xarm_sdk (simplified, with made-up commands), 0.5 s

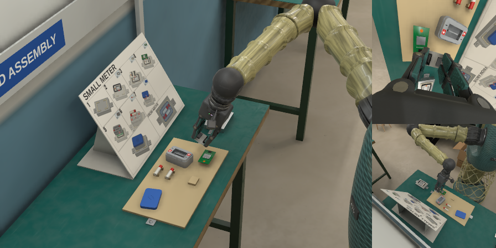R 533 -431 883, 27 -24 -93, 81 -47 35, 33. Camera 613 988 1936, -1 -81 -58, -100 3 -1
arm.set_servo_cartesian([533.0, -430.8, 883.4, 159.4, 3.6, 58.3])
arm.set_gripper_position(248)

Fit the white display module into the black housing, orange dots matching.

arm.set_servo_cartesian([507.7, -508.6, 883.1, 167.3, 12.6, 98.3])
arm.set_gripper_position(188)
